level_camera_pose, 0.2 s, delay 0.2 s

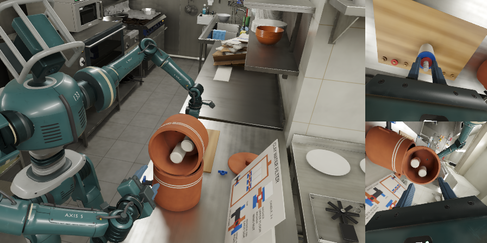R -74 612 684, 27 10 96, -53 -81 24, 60. L 90 795 1283, 0 100 2, -16 2 -99, 28. Base. Camera 919, 2 51 86, 100 -4 0
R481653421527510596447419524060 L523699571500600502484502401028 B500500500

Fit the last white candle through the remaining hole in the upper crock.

L523698571500600502483502401068
